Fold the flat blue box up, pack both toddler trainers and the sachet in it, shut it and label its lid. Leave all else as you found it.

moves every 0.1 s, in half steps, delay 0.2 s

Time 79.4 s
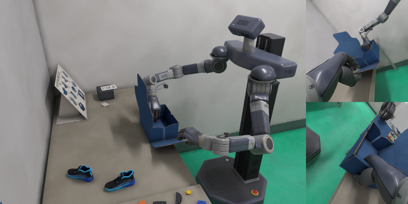C527 R501704592491599509530511405003t515538624i519556625m504556624r488555621l474554609e540658672 L538684500465581547548559435015t515465622i521437624m504434624r488433622l472431609e626686492

Ri494478489l500501500 L484450543502504501500t501500500
Ri493477488m500493497 L483456548503508502500t501496500
L481464551506510502500t501493500
Ri497480491l499501501 L479468552508512503500t501492500e472490501
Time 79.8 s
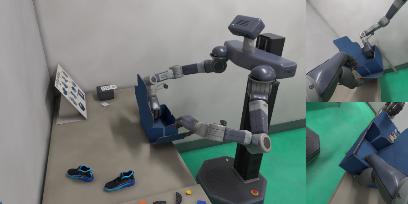C527 R500704592491599509530511405003t517537624i526555625m504556624r488555621l474555608e540658672 L534671509466581548546559433037t514484625i521432625m504432625r488432622l472430609e622683490

Ri499481492m501492497 L478470554508514506500t501492499e470490502
L480474555509514505500t500493499e468492505
Ri496479490l500499500 L479478557509514505500t500494499
L477484558509514505500
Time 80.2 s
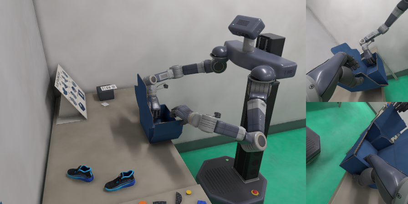C527 R500704592491599509530511405003t516538624i523556625m504556624r488555621l473556609e540658671 L530664521469578555538563432030t516477625i521432625m504432625r488432622l472430609e616680490

L477490558511512506500t499497499
L476494560511512506500
L476498560511514506500t498498499
L474510556514514505500t498499499e470506525
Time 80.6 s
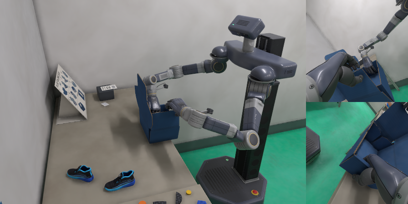C527 R500704592491599509530511405003t516538624i523556625m505556624r488555621l473555609e540658672 L526660534473572563529569434025t516473625i521432625m504432625r488432622l472430609e608680494

L472524546516512505500e476510527
L471538521512508504500t498500500
L473542499506502502500t498501500
L482530494t498502501i500502500m500502499
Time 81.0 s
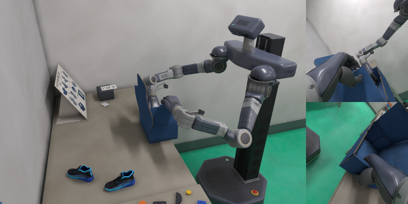C527 R500704592491599509530511405003t516538624i523556625m505556625r488555621l473555609e540658672 L520661546477564573519577439024t515471623i521432625m504432625r488432622l472430609e602682499

L494514495t500501500i500504499r500505500l500505500
Lt500504501i500501500r500501500l501500500
Lt500505501l500499500
Lr500498500
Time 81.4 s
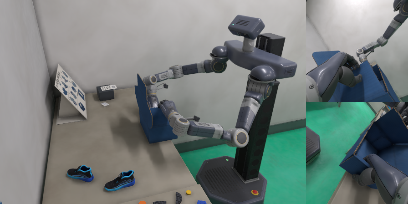C527 R500704592491599509530511405003t516538624i523556625m505556625r488555621l473555609e540658672 L516667546477562575518579441022t515470623i521432625m504432625r488432622l472431609e600682502

L496508499492502497500t500516501i500491500m500491500r500489500l500490500
Ri496478489m500493497r500495498l500499500 L487518490479504494500t501524501i500486500m500486500r500488500l501489500
L487524485471504492500t500525500m500488500r500488500l501490500
L496526482473502492500r500493500l500493500
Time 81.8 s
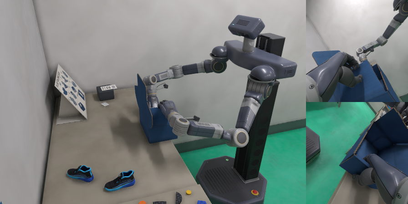C527 R500704592491599509530511405003t516538624i523556625m505556625r488555621l473555609e540658672 L516668545478564574518577439027t515473624i521431625m504431625r488431622l472428610e599681501

L504522482479500494500t500500499i500498500
Ri498479490r501495498l500499500 L507522485482500496500t500493500
L503520490485500496500
L502520494490500497500t500495501
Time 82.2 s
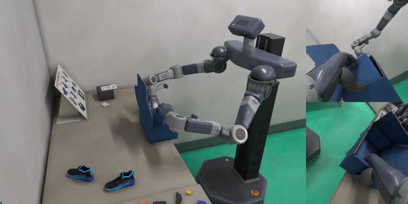C527 R501704592491599509530511405003t516538624i522556625m504556624r487555621l473554609e540658672 L515673541483578561521563425063t515496624i521418625m504419625r488419622l473416610e597675498

Ri501482492r501496498l501498499 L500518500490500497500
Ri502483493 L499518504488500496500t500499500i500502500e502492494
L498518509482500496500
L497518510476500494500
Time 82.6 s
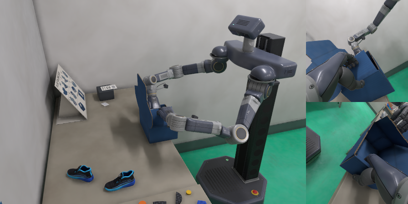C527 R501704592492599509530511405003t515538624i518556625m504556624r488555621l472554609e540658671 L516677539485583554522556420056t515489624i521417625m504419625r488418622l472416610e597674497

Ri499480491r500497499l500499500 L496518512473500492500
L497518510472498491500
Ri498479490 L497522510471498492500m500502500
Ri496478489 L498528509471500492500m500503501
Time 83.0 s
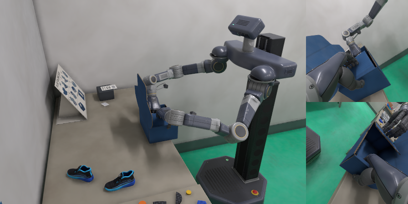C527 R501704592491599509530511405003t516538624i522556625m504556624r488555621l473554609e540658671 L515682540489591539524541412055t515488624i521419625m504417625r488418622l472416610e595671496

L499530507471500492500
Ri499480491r501496499 L498530506472500491500e484476501
L499522504478500493500
hold
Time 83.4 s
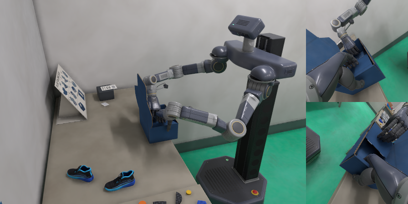C527 R500704592491599509530511405003t516538624i522556625m504556624r488555621l473554609e540658672 L515688541494598518527519405054t515488624i521419625m504419626r488418622l472416610e593667496

Ri504484494l502498499 L500504500m499500500
hold
Ri503483493
Rt504536480i499479490l500499500 L500510503494500501500t500495500i500505500m500501500r500505500l500503500
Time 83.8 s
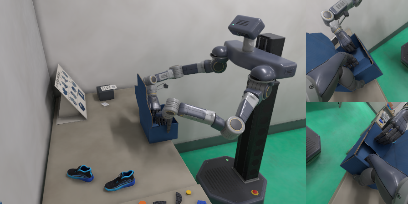C527 R501705592492599509530511405003t515538624i517556625m504556624r488555621l472554609e540658671 L515691541497600508527509404054t515488624i521419625m504420626r488418622l472416610e591664496

R499514504 L502526504484498505500
L500534503482498504500t500495500i499500500r500505500
L501532498490500503500t500496500i500497500r500505500l500503499
Ri500481491m501493498l501498499 L501528496t500496500i500496500r500505500
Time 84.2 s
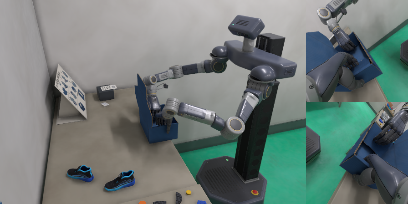C527 R501704592491599509530511405003t516538624i520556625m504556624r488556621l473554609e540658672 L515693541496600502527503404048t515485624i521423625m504420626r488422622l472418610e591665496

L502524494500500500500r500502500l500503500
L502522494t500496500r500499500l500506500
L502518494t500496500
L503512492l500505500
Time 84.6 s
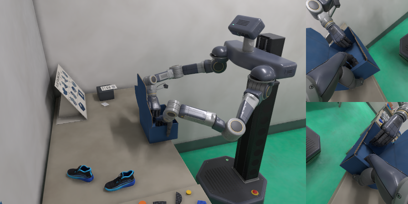C527 R501704592491599509530511405003t515538624i520556625m505556625r488556621l473554609e540658671 L515699540495600498527500404046t515481624i521420625m504420626r488427621l472422609e593667496

L503506492t499497500l500505500
L502502491t499497500l500505500
L502500491t500497500l500505500
L503498490t500497500l500501500
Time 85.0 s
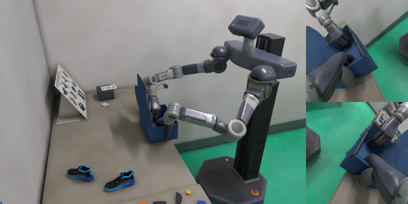C527 R501704592491599509530511405003t515538624i520556625m505556625r488556621l473554609e540658671 L515701539495600498527500404042t516477624i521420625m504420626r487425621l472427609e594668496

L503496490t500497500l501500500
L503494490t500497500
L503494490t500497500l500501500
L502496491t500497500r500501500l500501500
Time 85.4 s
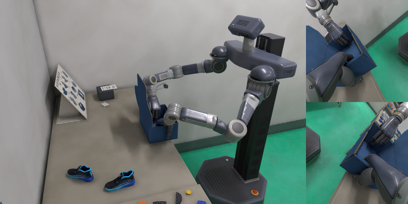C527 R501704592491599509530511405003t515538624i520556625m505556625r488556621l473554609e540658671 L516701537495600498527500404038t515473624i521420625m504420626r487424622l472429609e594668495

L501496493t500497500r500501500l500500499
L502496494t500497500
Lr500501499
L501498496t500498500l500501500
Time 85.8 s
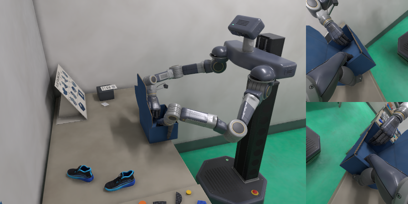C527 R501704592491599509530511405003t515538624i520556625m505556625r488556621l473554609e540658672 L516701536495600498527499404035t515470624i521419625m504419626r487422622l472426609e594668495

L501498496t500502500r500501499l500497501
L502498494t501489496i500508500m501505499r500502500e502494494
Lt503475490i500516498m501510498r501504500
Lt504466483i499522496m501513497r501505499l500501500
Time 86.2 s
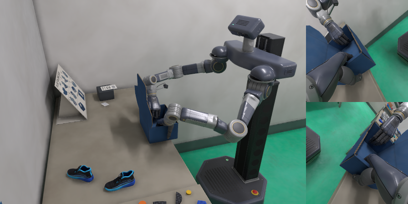C527 R501704592491599509530511405003t515538624i520556625m505556625r488556621l473554609e540658672 L516700536495600498527499404034t515468624i521418625m504419626r487420622l472424609e595668495

Lt503475487i499521496r501506499l500501500
Lt503476487i499522496m500513497r500506499
Lr500506499l500501500
Lt503477488m500511498r500506499
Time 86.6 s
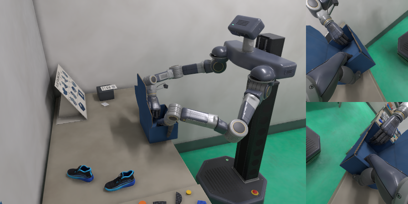C527 R500704592491599509530511405003t515538624i520556625m505556625r488556621l473554609e540658672 L517700535495600498527500404021t516457621i521421625m504421625r488421621l472423610e595667494

L500498500t503477488i500518496m500510498
hold
L499496504t503477487i500516496m500508498r500504500l500501500
Lt503477487i499515496m500507498r500503500
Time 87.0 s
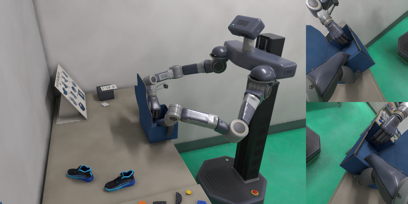C527 R500704592491599509530511405003t515538624i520556625m505556625r488556621l473554609e540658672 L517700535495600498527500404011t516454620i521428625m504427625r488427621l472424610e595667494

Lr500503500
Lt504477487r500503500l500501500
L499498507t504477487m500506498r500503500
Rm500494498r500497499l501498499 Ll500501500
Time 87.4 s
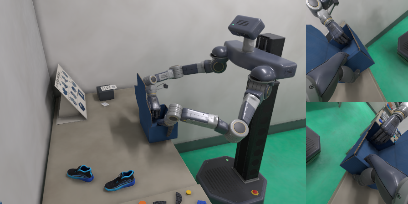C527 R500705592491599509530511405003t515538624i520556625m505556625r488555621l473553609e540658672 L517700534495600498528499404004t516451619i520433624m504432624r488431621l472425610e595667494

Li500513496r500503499l500501500
Lt504476487r500504499
Lm501507498l500501500
Ll500502500
L501498506
hold
Ll500502500
hold
hold
Lt504477486l500502500
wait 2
L496500512t503480489i500512497m500506498l500502500
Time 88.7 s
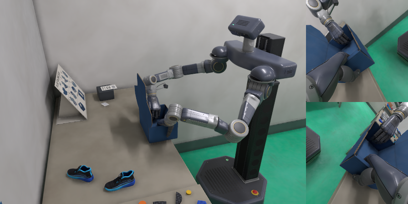C527 R500705592491599509530511405003t515538624i520556625m505556625r488555621l473553609e540658672 L517700534495600498527499404004t516451620i521433624m504432624r487432621l473430609e595667494

L493506515t502488494i500507499m500504499r500503499
L493512515t501492496i500504499m500502499r500502500
L496520515t501495498i500501500m500500499r500501500
L497530513t501496499i500499500m500499500l500499500
L499536512i499500500
